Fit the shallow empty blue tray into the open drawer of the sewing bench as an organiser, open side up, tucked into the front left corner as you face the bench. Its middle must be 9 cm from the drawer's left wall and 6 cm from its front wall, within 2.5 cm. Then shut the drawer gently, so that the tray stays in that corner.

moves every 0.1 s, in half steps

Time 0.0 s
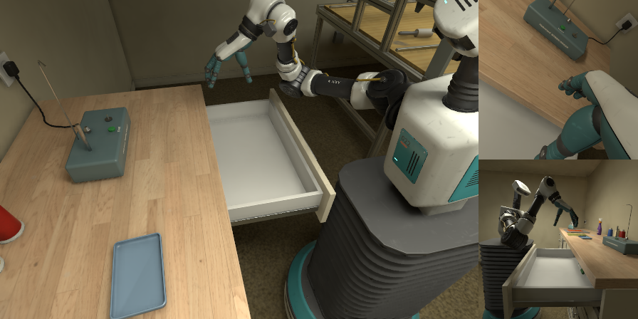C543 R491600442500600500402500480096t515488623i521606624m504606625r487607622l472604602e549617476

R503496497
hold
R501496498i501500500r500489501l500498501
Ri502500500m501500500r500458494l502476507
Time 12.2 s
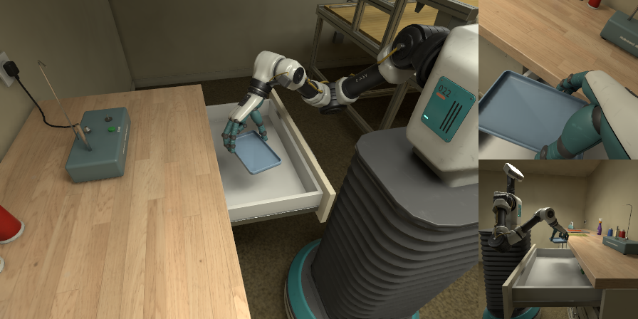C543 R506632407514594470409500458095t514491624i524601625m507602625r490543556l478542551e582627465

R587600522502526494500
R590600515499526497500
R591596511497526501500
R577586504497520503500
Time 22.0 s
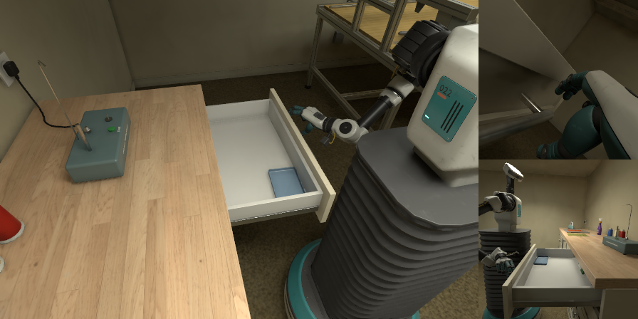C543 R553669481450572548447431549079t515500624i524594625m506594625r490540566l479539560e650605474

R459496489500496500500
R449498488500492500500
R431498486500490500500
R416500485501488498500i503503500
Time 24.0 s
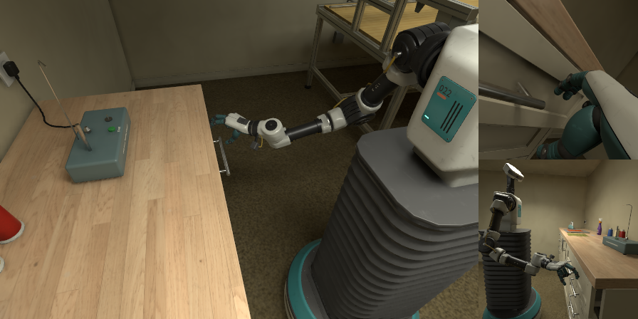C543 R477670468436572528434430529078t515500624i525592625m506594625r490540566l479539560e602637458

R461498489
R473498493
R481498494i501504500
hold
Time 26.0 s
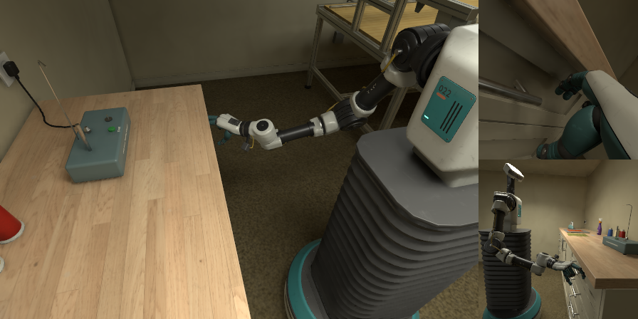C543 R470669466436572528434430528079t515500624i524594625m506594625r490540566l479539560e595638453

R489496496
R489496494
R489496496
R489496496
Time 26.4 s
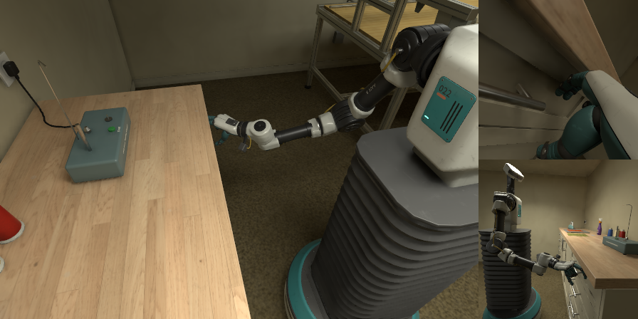C543 R468669466436572528434430528078t515500624i522591625m506594625r490540566l479539560e593639452

R489498496i501502500
R485498495i502504500
R500498500i503506500
R502500501i504508500
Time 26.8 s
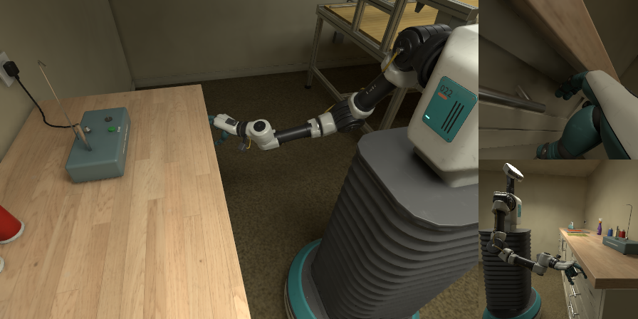C543 R468669466436571528435430529077t515500624i523591626m506594625r490540566l479539560e592639452

R500500500501500498500i504508500
R497498497i503508499
hold
Ri503508499
R499498497i503509499
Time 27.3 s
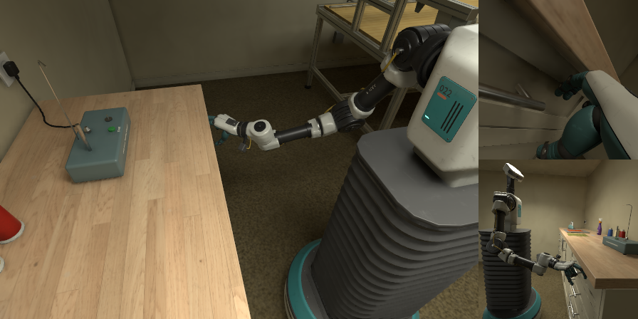C543 R468669466436571528435430529078t515500624i523591626m506594625r490540566l479539560e593639452

R516498501i504509499
R538496506i504509498
R565496513i502504499
R587496516i498496500
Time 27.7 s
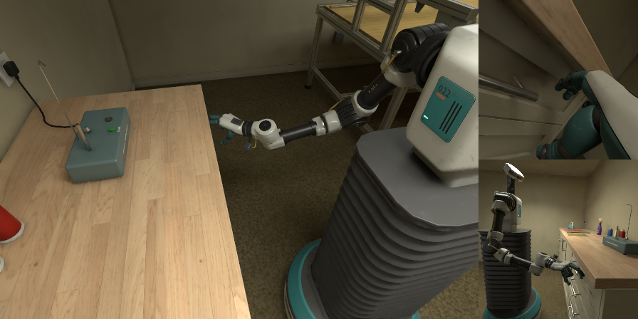C543 R473669467436572528434430529082t515500624i527600625m506594625r490540566l479539560e600637456

R599496518i497494501
R594496516
R575498514
R552498509
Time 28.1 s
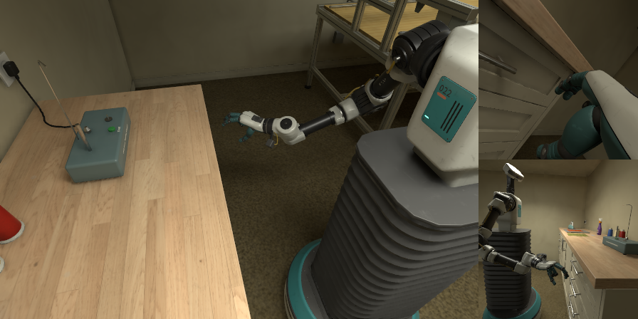C543 R493669471436572528434430528079t515500624i524594625m506594625r490540566l479539560e615630467

R526498504
hold
R499496497
hold
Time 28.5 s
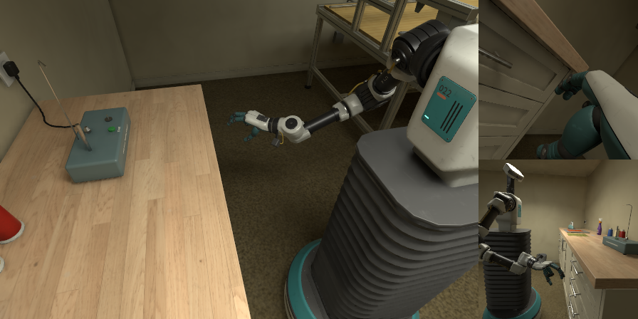C543 R497669472436572528434430528079t515500624i524594625m506594625r490540566l479539560e617627469

hold
R501498498
hold
hold
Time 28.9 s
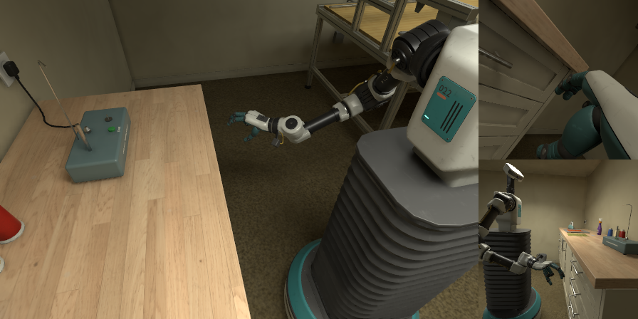C543 R497669472436572528434430528079t515500624i524594625m506594625r490540566l479539560e617628469

hold
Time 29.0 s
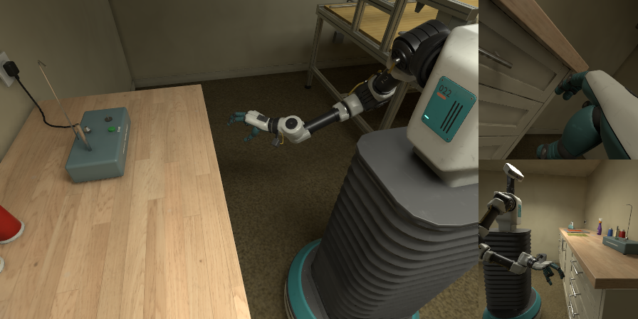C543 R497669472436572528434430528079t515500624i524594625m506594625r490540566l479539560e617628469

hold
hold
hold
hold
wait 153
done
